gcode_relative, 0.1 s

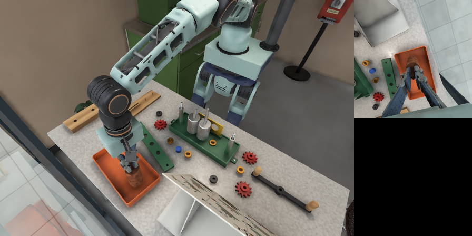R 705 4 132, 1 0 -100, 98 -18 1, 11. Base. Camera 857 280 671, -55 -38 -75, -60 80 2

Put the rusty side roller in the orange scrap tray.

G91 G1 X-2.0 Y-12.4 Z-3.3 A0.0 B0.0 C0.0 S0.0
